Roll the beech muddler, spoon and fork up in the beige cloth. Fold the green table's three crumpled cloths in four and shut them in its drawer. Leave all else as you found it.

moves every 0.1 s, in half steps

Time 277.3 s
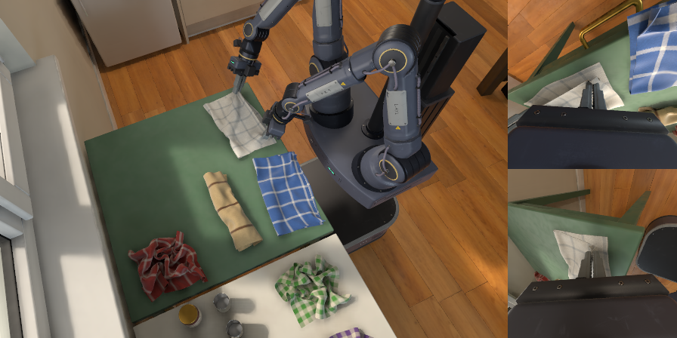C562 R479764476466584457575552541003e547653502 L505765428463593506484500401002e580655411

R506504502 L510510502
R506504502500500500500 L508510501
R506504502 L506508500
R504504502 L504506500
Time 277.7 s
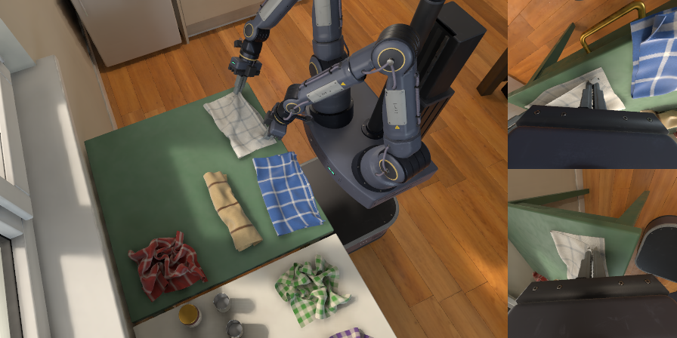C562 R480766476466584457575551541003e546654503 L506767428463593506484500401002e580656412

L505504498
hold
R502498501 L503500499
hold
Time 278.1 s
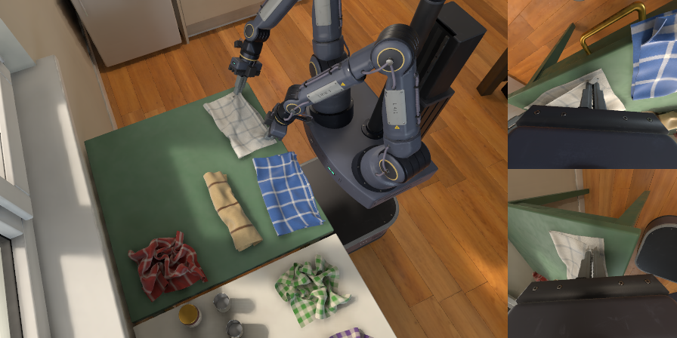C562 R480766476466584457575552541003e546654504 L506768428463593506484500401002e580656412

hold
R503498499500500500521 L503498499500500500530
hold
hold
hold
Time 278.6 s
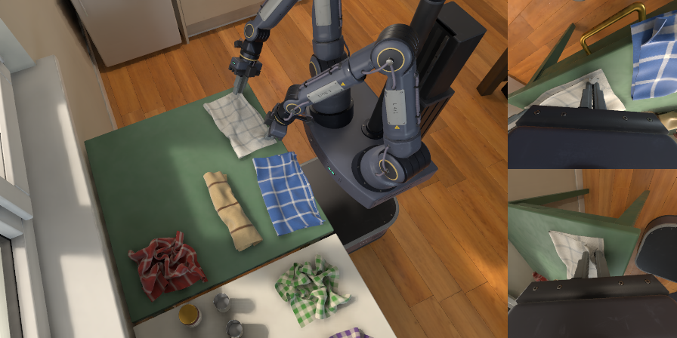C562 R480766476466584457575551541020e546654504 L506768428463593506484500401007e580656412

hold
hold
hold
hold
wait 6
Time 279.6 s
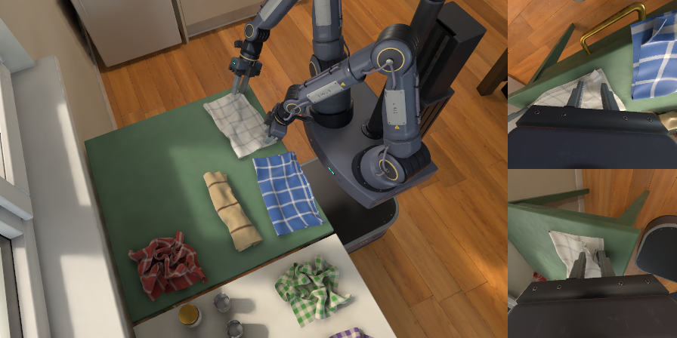C562 R480766476466584457575551541024e546654504 L506768428463593506484500401032e580656412

R502498501502500496500
R501500503503502493500
R503500503505502487500 L503496499
R507500503507500483500 L503494499
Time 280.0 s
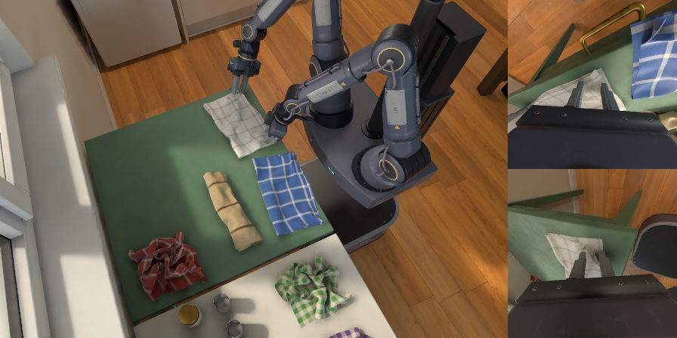C562 R480766477472587459579545542024e546654505 L506768428463593506484500401032e580656412

R510500506508500480500 L503490497
R515500511509500478500 L503484497
R520498515508500480500 L505476498
R524496516509500484500 L505470498
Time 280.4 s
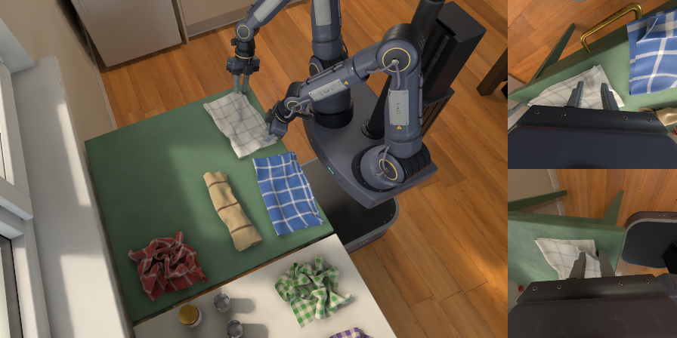C562 R483766480485593465585530544024e545655505 L507764428463593506484500401032e582655411

R521494513506502490500 L503466497e523490490
R516490509502502494500 L502464494e522490489
R509482504500502496500 L501464492e521490487
R506476500501504498500 L499464491e517492485
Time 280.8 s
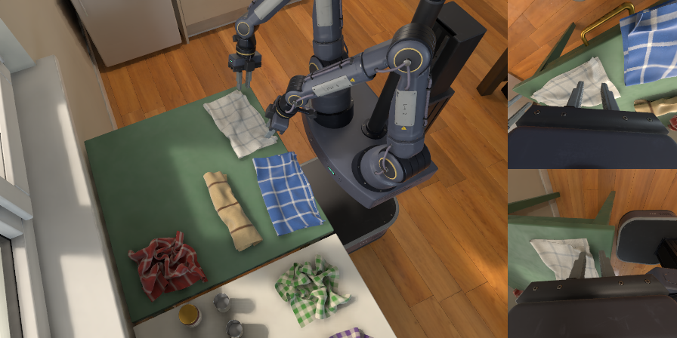C562 R485764481489594467587525543024e547653502 L507756427463593506484500401032e587653408

R504470495500506500500 L496466488e513494484
R504466495500506500504 L496470488e511494485
R504464495501504498500 L496474488e508494486
R503470497501504498500 L496478488e505496489
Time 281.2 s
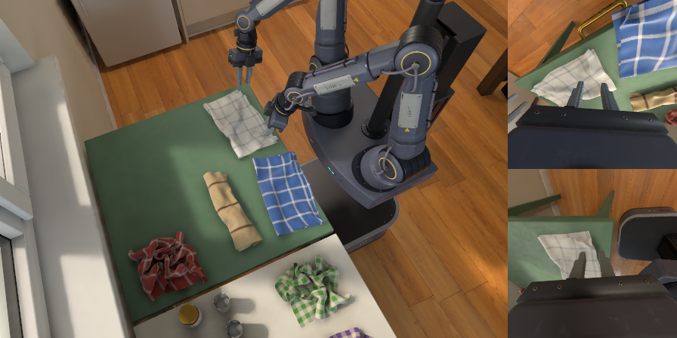C562 R486757481488594468588524540024e551650493 L506750425463593506484500401032e589651405

R502478496 L497486490e503498493
R502486496500502500500 L498492495e502498496
R503492497 L502496496e501500498
Le501500498
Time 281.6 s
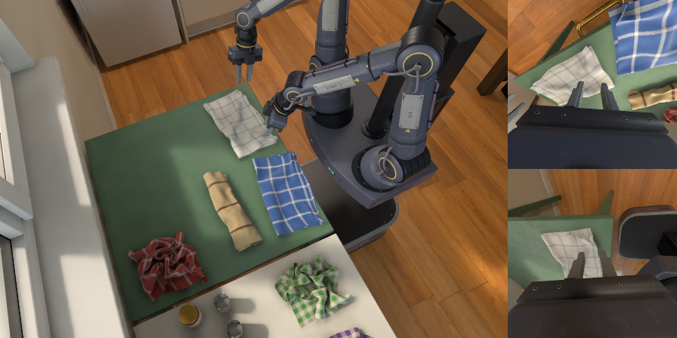C562 R486754480488594468589524539028e553649490 L505749423463593506484500401032e590651404

L503498499
hold
hold
L503500499
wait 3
R500496494500502500500 L499496491500500500505
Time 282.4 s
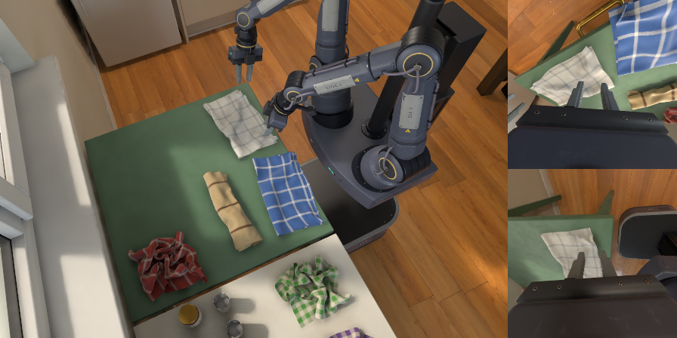C562 R486754480488594468589524539028e553649490 L505749424463593506484500401032e590651404

R499490487500504500500 L497490481
R495482474499508497500e503496482 L492484467502498501500
R493474465498512495500 L489476452
R488466450496516494500 L483470435500496500505
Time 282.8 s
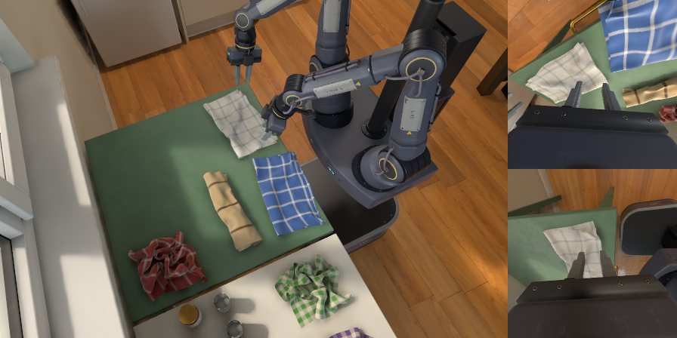C562 R485751476488594468592522533028e554648487 L503746417463593506485500401037e590650399

R486462438496518494504 L479464424500494500497
R484462433495520491500 L475466418500494500500
R483464430495522491500e497498490 L476468417500494500500
R481470430495522491500e491500494 L477476419500494500507
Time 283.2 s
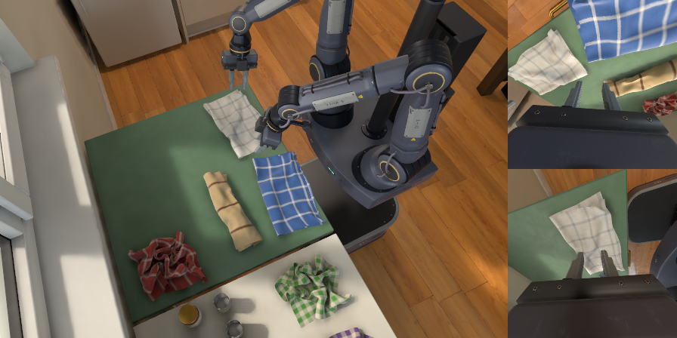C562 R482744462489594467597518519032e555648484 L498739400463593505489501401037e589648390

R480476427494520493500e485502500 L476482421500494500500
R478482426494520493500e477502497 L475490423500494500500
R479486424494522493504e476500473 L475494423500494500500
R477488419494522493500 L476498421498494499500
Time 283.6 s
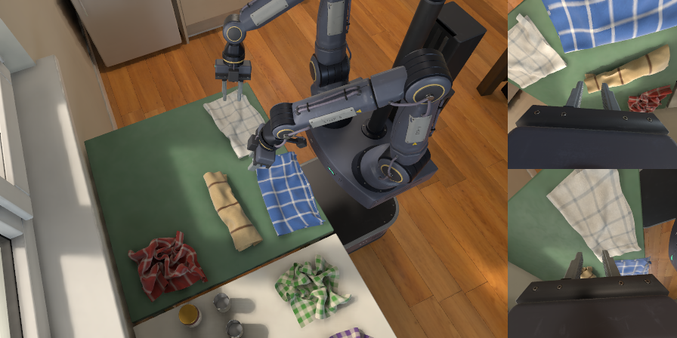C562 R477740446489593466599512502036e551648481 L493736383463593504493501400034e586649384

R476490417494520493500 L475500423499494502500
R475490414493520495500 L475500425499494502500e471506486
R475492412493522495500 L476498426500494500500e469508487
R475492412493522495500 L476498426500494500500
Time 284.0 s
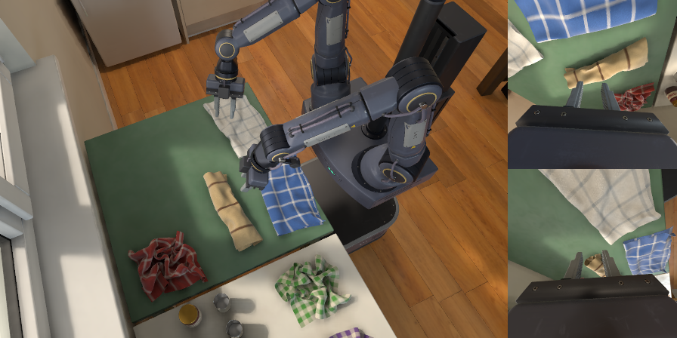C562 R472738429488593464599508488036e547649464 L488737369463593502497501400034e580650380

R473492413495520496504 L476500427500494500500
R471492413494520498500 L475500429499494502500
R471494413494520498500 L474498431499494502500
R471496413494522498500 L474498436500494500500
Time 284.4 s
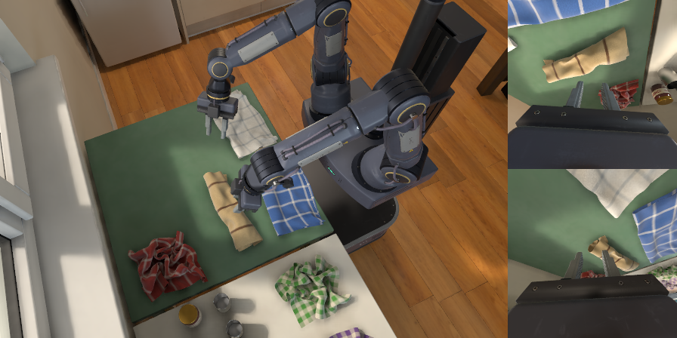C562 R466737408485592463596503471040e544653448 L482737351462593500502501400034e573653375

R471498413494522498500 L474500437498494499500
R469498416494520498500 L474500442498494499500
R469498416494518498500 L471500445499494502500
R467504417494518500500 L470504447499494502500
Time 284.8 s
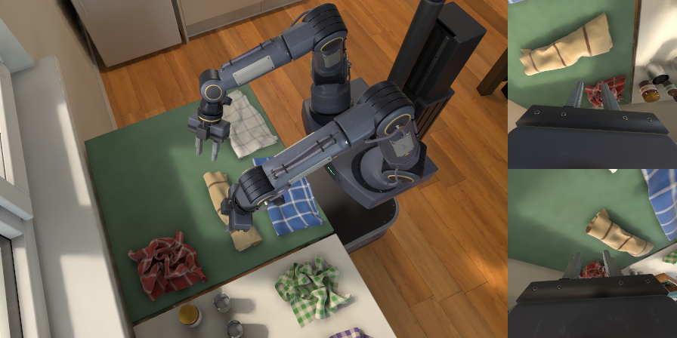C562 R459737389482591462590500457040e541659434 L477737338463593498506501400034e566657370

R468508420496520500500 L472508447500494500500
R468514420497520503500 L472514452500494500500
R467518422497518503500 L473518455499494502500
R465520421497518503500 L472522456499494502500
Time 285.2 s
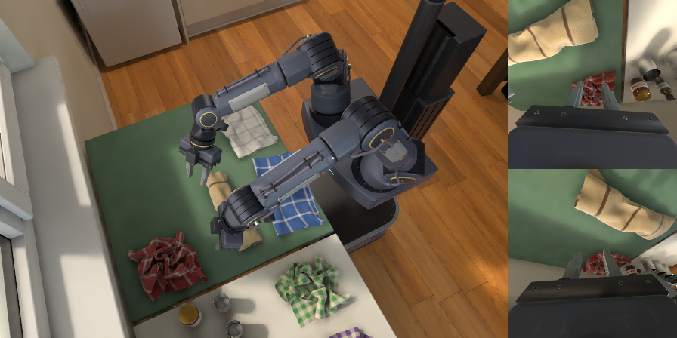C562 R452740371476590463583499444040e538669421 L470740327463593497510500401034e558663366

R466520425497518503500 L473522461500494500500
R471520439496516505500e488566445 L478520469500496500500
R476516453498512506500e499574439 L481514477500496500500
R486510466498506504500e501568449 L487508484
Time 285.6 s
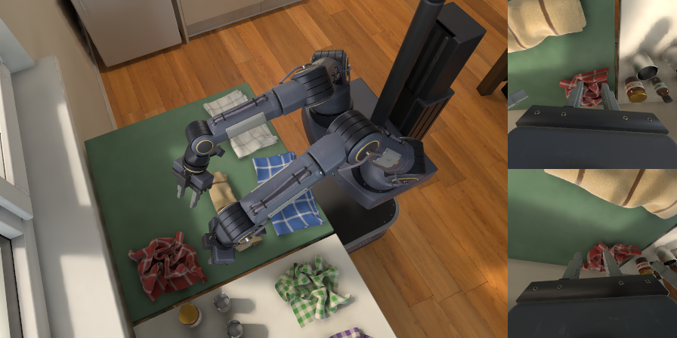C562 R446744357470589465576500435040e535684409 L465745319464593496514501401034e551669362

R493506480499504502500e501550466 L492504493
R497502492e499528482 L499502497
R501498498e499510493
Re496504498
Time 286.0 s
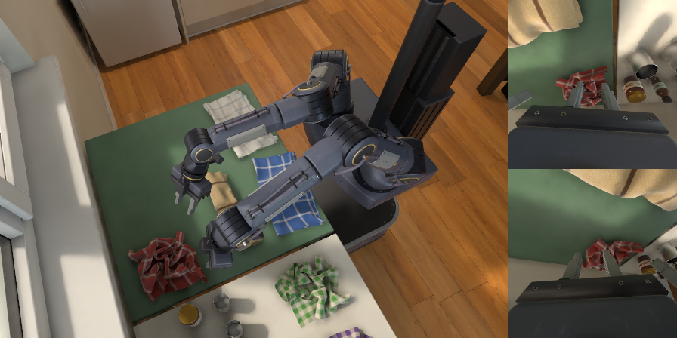C562 R445745354469589466575501433040e536690404 L464746318463593496514501401034e550670361

hold
L501498503
hold
R500498504 L500498504
R500498506 L500498506
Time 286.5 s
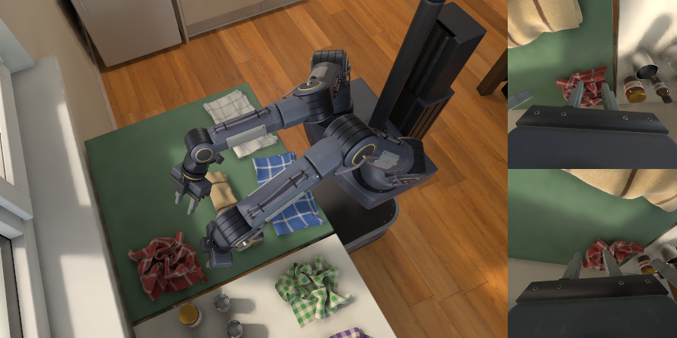C562 R445745354469588466575501433040e536690404 L464746318463593495514501401034e550670361

hold
hold
hold
R504498510
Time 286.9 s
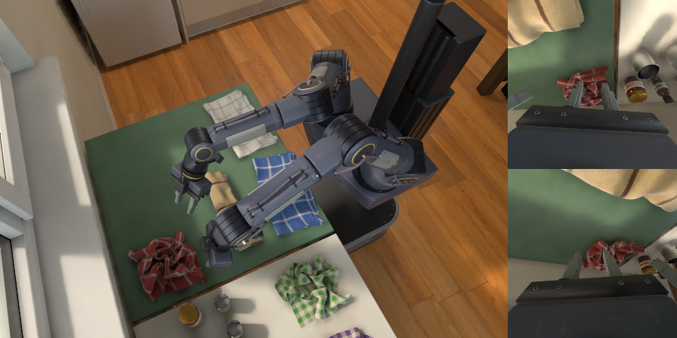C562 R445745355469588466575501433040e536690404 L464746318463593495514501401034e550670361

R511496522
R519492538499500497500
R526488554
R533486572500500496500
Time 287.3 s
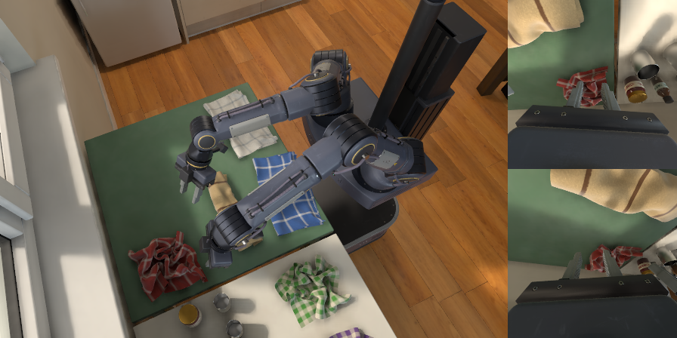C562 R448744362470589465575499433040e540685406 L464746318463593496514501401034e550670361

R541484586500498494500
R544484594500500494500e534454527
R544484598500500494500e534458529
R542486597500500494500e529456535
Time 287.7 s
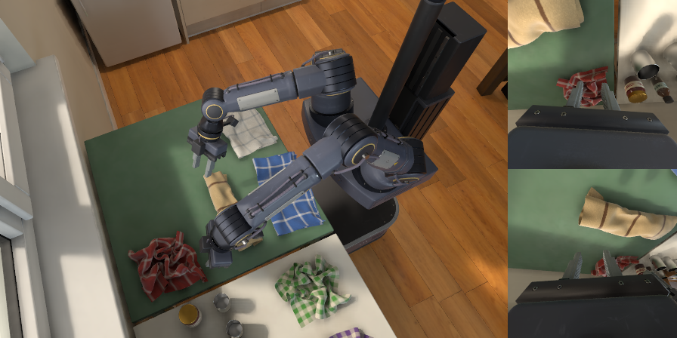C562 R457741384474590465575496434040e548674413 L464746318463593496514501401034e550670361

R542488599500502494500
R543490602500502494500
R542492599500502494500
R540494598499502493500
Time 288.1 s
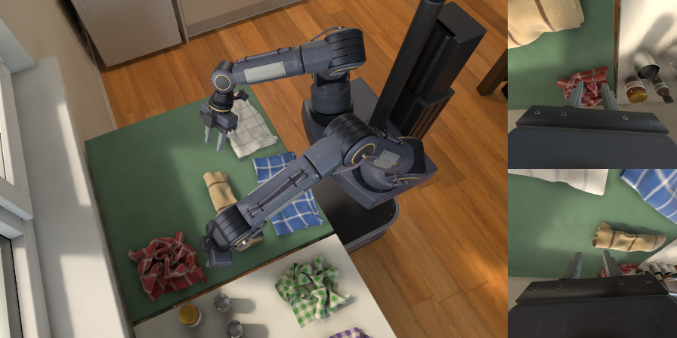C562 R465739403477591464574493433040e554664422 L464746318463593496514501401034e550670361

R541494601499502493500e512468546
R538494602499502493500e510472543
R538494602499504493500e508474544
R538496604499506493500e504474547
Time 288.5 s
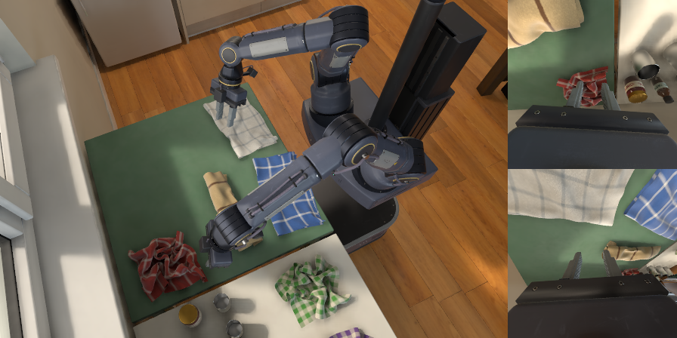C562 R472738424481591463572488432040e556658433 L464746318463593495514501401034e550670361

R538496604499506493500e501476546
R538496604497506492500e496480546
R538498604497506492500e493482545
R536498603497506490500e489484543 L502498501
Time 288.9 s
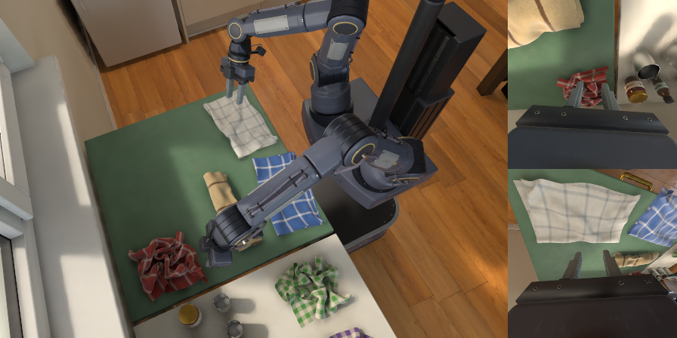C562 R480738446484591462568482429040e556653443 L464746318463593495514501401034e550670361

R533496600499508493500e486486540
R526498584499506493500e486490533
R521498569498506495500e484494528
R515498547
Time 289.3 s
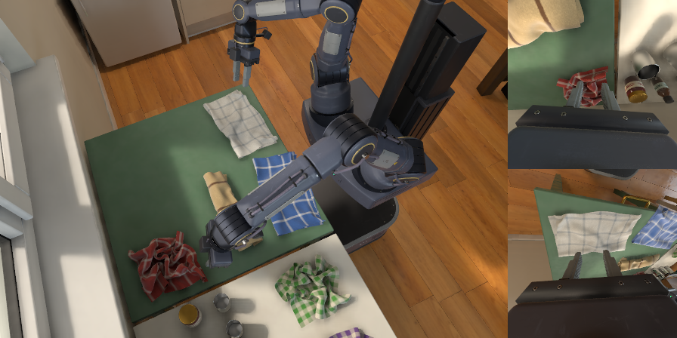C562 R485738465487591460564477426040e553650451 L464746318463593495514501401034e550670361

R510498528501502498500
R505498513
hold
hold
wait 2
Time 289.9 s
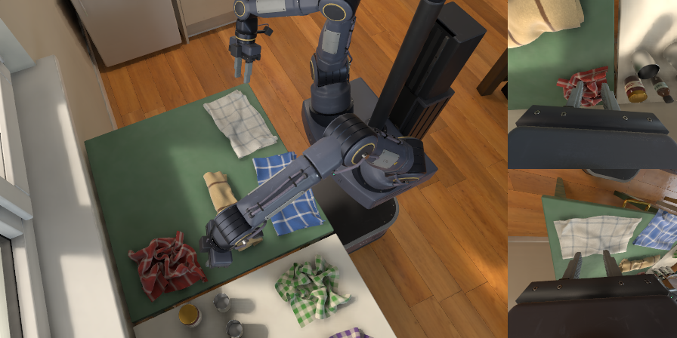C562 R486738468487591461563477426040e553650453 L464746318463593495514501401034e550670361

hold
R503500499
hold
R503498499
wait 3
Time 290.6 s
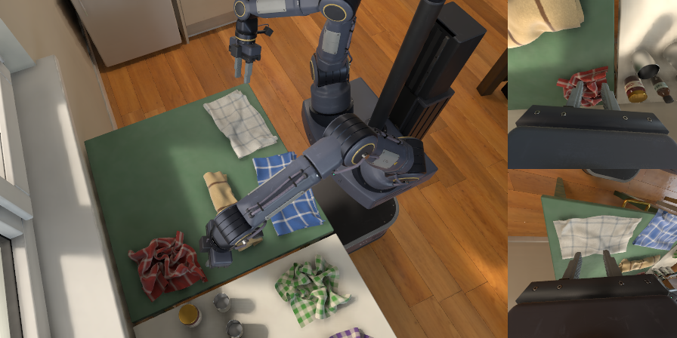C562 R486738467487591461563477426040e553650452 L464746318463593495514501401034e550670361

Re510492528
Re523486555
Re526486564
Re522490563
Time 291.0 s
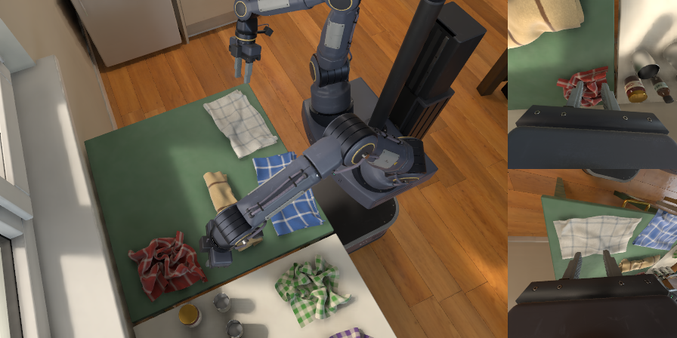C562 R486738467487591461563477426040e557648461 L464745318463593495514501401034e550670361

Re520494562
Re518498557
Re515500554
Re512500550
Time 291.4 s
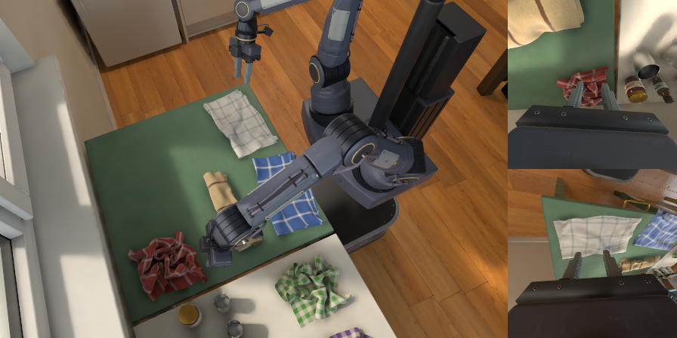C562 R486738467487591461563477426040e561647474 L464746318463593495514501401034e550670361

Re509502547
Re508502544
Re508504540
Re505504536
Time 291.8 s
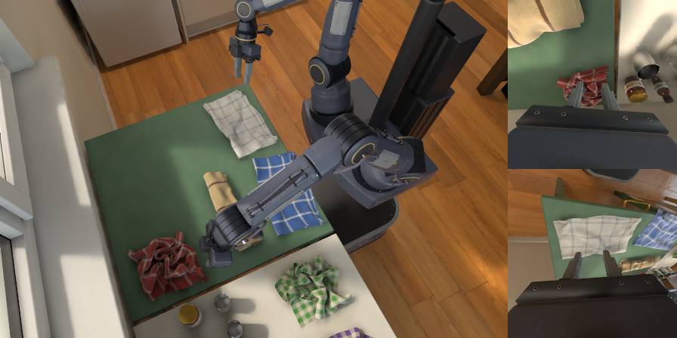C562 R486738467487591461563477426040e562647483 L464745318463593495514501401034e550670361

Re504506532
Re502506531
Re501506529
R499498497500502500503 L502498501499498502505
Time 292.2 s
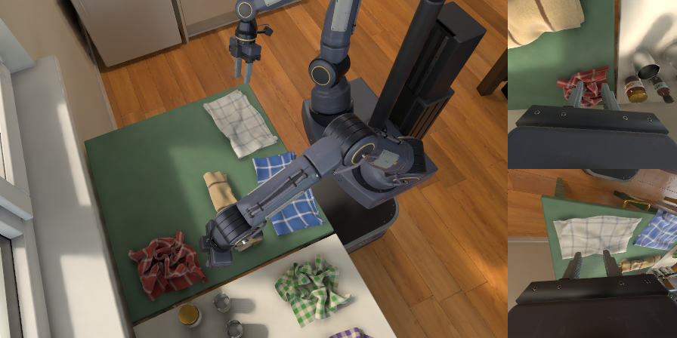C562 R486738467487591461563477426040e563649490 L464746318463593495514501401034e550670361

R495498491498502499500e492504520 L502500501
R487498479499502497500 L503502499500498500500
R475500466497504497495 L503504499500496500500
R465500453496508494500 L503506499500496500497
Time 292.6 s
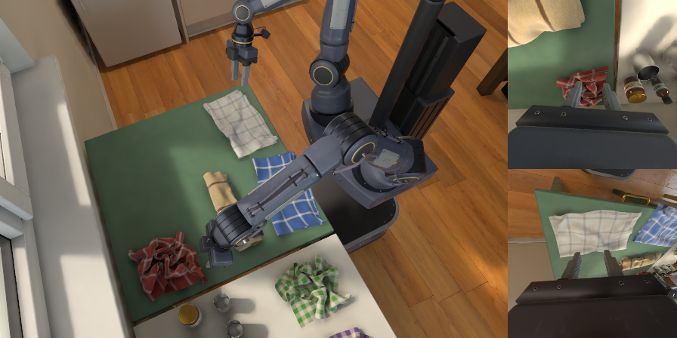C562 R484738464488591460562476425043e560649494 L464746318463593495516501401039e550670361

R456498439494510493500 L503508499500494500500
R451498430494510493505 L503510499500492500500
R449500423492512493500 L503512499500492500500
R450500421492512493500 L502510496499494502500
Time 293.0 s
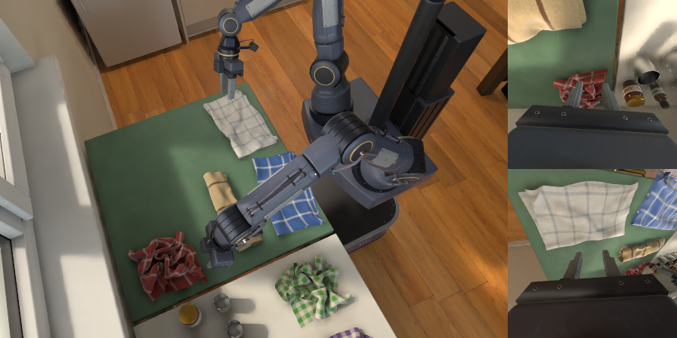C562 R473738448490590457554468422038e544653501 L464749318464593493521501402036e549670362

R452498422492512493500 L502510496499494502500e491506511
R454498421492512493500 L503512497500492500500e489506511
R457500424492510493500 L502512501500494500500
R457500420492510493500 L501512498500494500500
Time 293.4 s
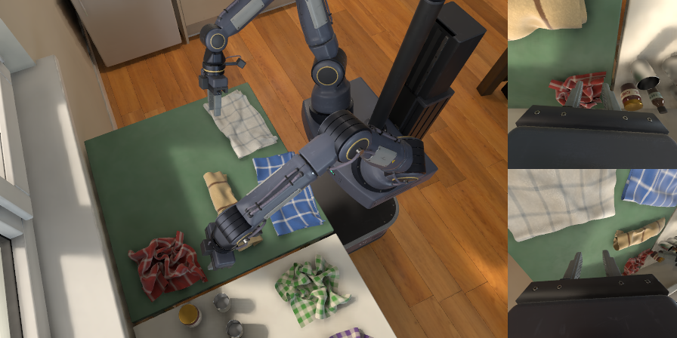C562 R464738434492588454546462420038e527659503 L464751318464593491525500403036e548671364

R460500419494510493500 L501512498500494500500
R463500420493510495500 L501510498498494499500
R466500419493512495500 L503510499500494500500
R465502417491512494500 L503512499500496500500
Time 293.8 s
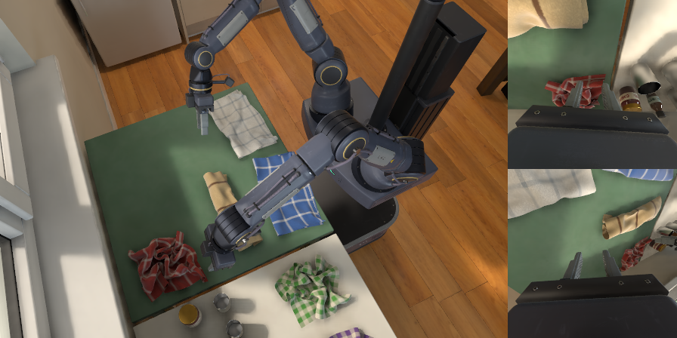C562 R454739414494586450536455418038e512665496 L464754317464593489530500405036e546672365

R466504413491512494500 L502514496500496500500
R466506408491514494500 L501514498500494500500
R469506405491514494500 L501514498
R470508404489514495500 L500512500499496502500
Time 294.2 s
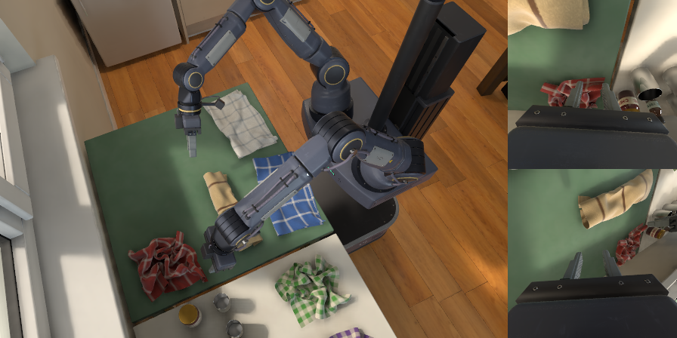C562 R447740394493584446526449418038e501672484 L464757317465593487533500406036e545673365

R472510404491514496500 L499512497499496502500
R473512407491514496500 L498512499500496500500
R476514406491514496500e467540433 L497514497500496500500
R478518411493512497500e471542432 L496514498500496500500
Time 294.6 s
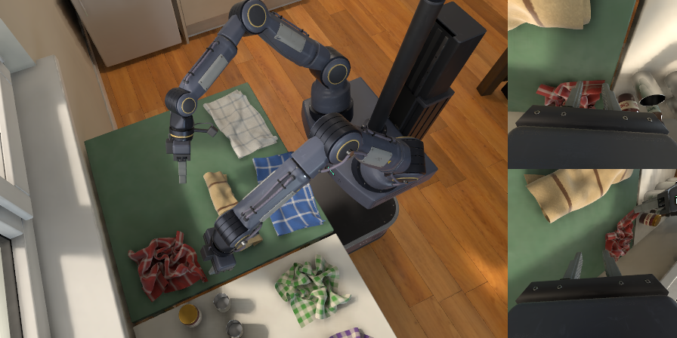C562 R442743374490580441515443419038e494679469 L463760316465593486536500407036e543675365

R481520414492510499500e477542430 L496514498500496500500
R482522422494508500500e484542433 L494514498
R485522427496508500500e486542434 L494514498500498500500
R488530435 L493514497500496500500
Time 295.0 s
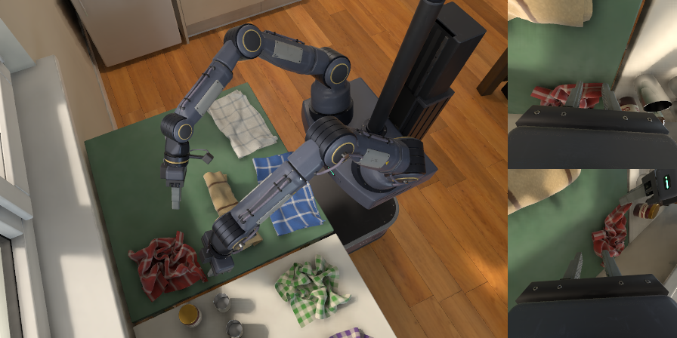C562 R438748358488578439510440421038e491688454 L462764316465593486538500407036e541677365

R492540445497502501500 L493512497
R496548457 L495512496
R496550468 L495510496
R498544478 L496506498499498502500
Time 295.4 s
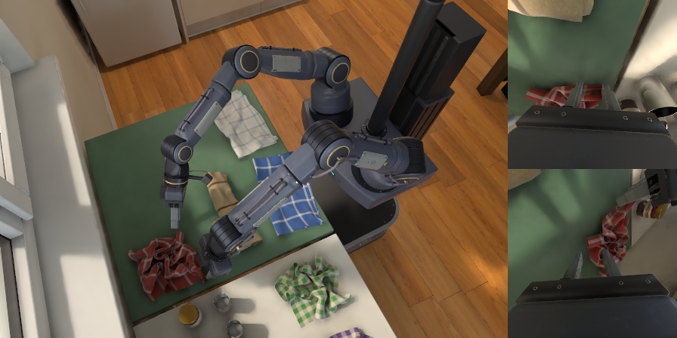C562 R437759346487578438509439421038e489697445 L460767314466593485540500408036e539680364

R501530487 L497504501
R502516496
hold
hold
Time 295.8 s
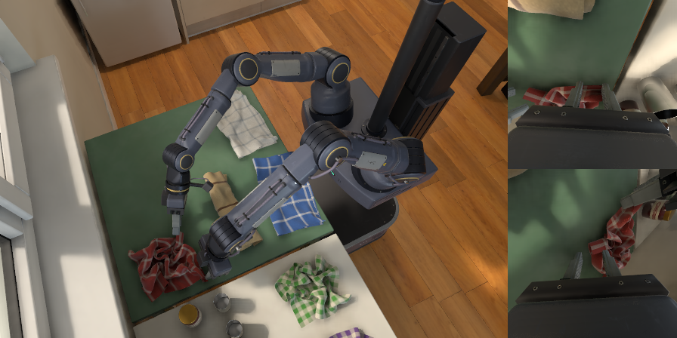C562 R437763344487578438509439421038e488700443 L459768314465592484540500409036e539680364

R502498501
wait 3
L503500499
hold
hold
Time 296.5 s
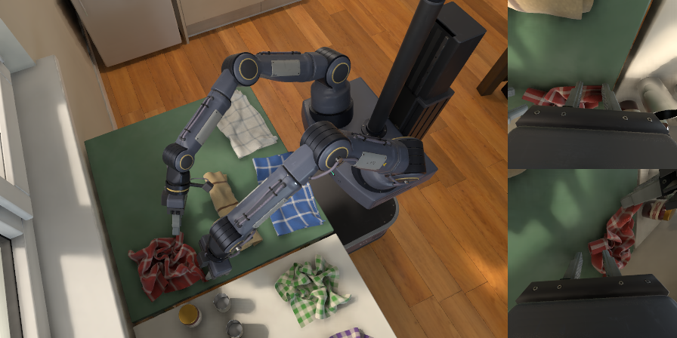C562 R437763344487578438509439421038e488700443 L459768314465592484540500409036e539680364

hold
R502498501500500500503 L499498502
R503498499 L497496501
R504498495 L494496498501500498500
R505498493 L491496496
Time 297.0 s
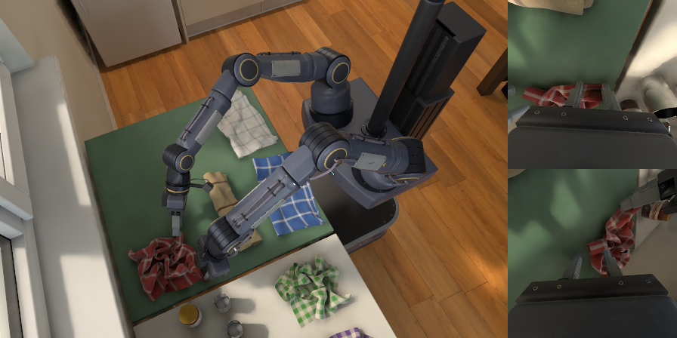C562 R437763343487578438509439421041e488700442 L458768314466593485540500409036e538681364

R504500491500500500495 L487498495
R505500489 L485498494
R506500485 L485500494
R505500483502500501505 L484500496
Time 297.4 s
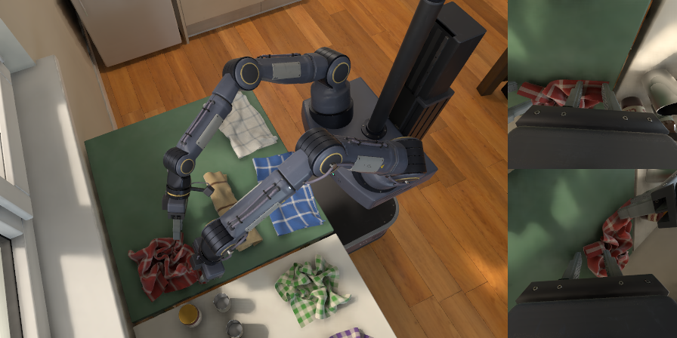C562 R437764340487578438509439421037e489701440 L455768312466593485540500408036e536685363

R502498486 L487500495
R501498487 L489502495
R501498492 L493502497
R502498494 L496500500
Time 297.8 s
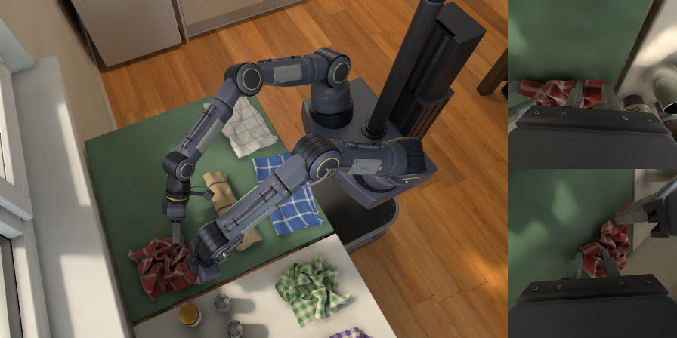C562 R437764337487578439509440421036e490703436 L452768311466593485540500409036e534688362

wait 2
L502498501
hold
R501498503500500500505
R502498501500498500500 L502496501
R502498501499498502500 L502496501501502498500
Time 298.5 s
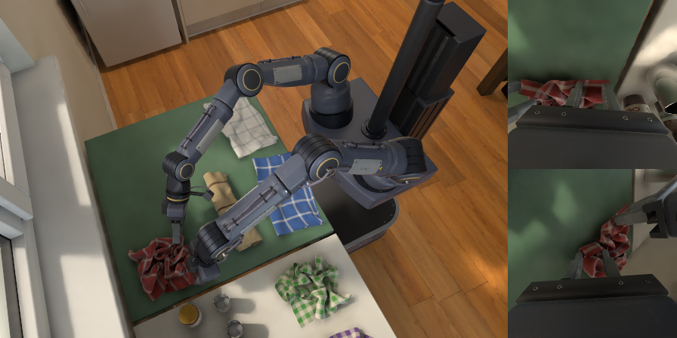C562 R437764337488578439510440421041e490703436 L452768311466593485540500408036e534688361

R504500502500494504500 L501494498
R504498502502492505497 L501492498502500496500
R506500500503490508500 L499492497502500494500
R507498499503488510500 L497494497504500491500
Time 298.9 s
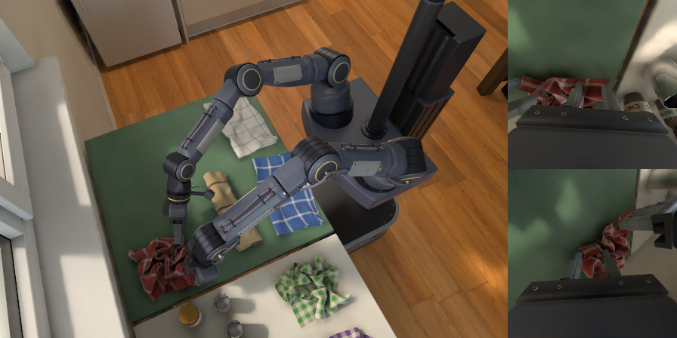C562 R438764337487578439517441421038e490703436 L452767311469594487540500408036e534690360

R504498500503486510500 L493498495505500489500
R504500500503486510500 L493500497505500489500
R506500500504486510500 L494502498504500491500
R506498500505486509500 L498502499
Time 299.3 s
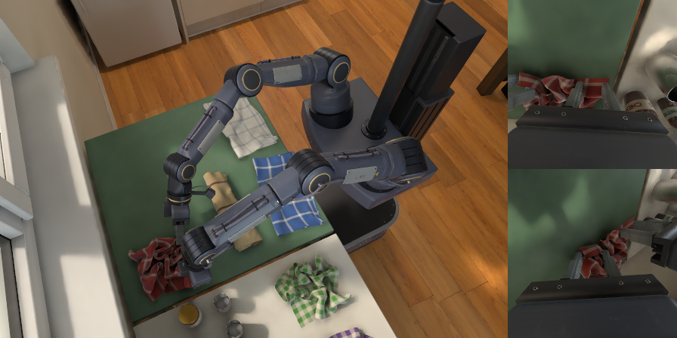C562 R439764336488579440530445422038e490703436 L450767310476597490540500408036e531698357

R506498500503488508500 L500504500
R504500502501490507500 L502504501
R504498502500494504500 L501504503
R504498502501496503500 L501504503
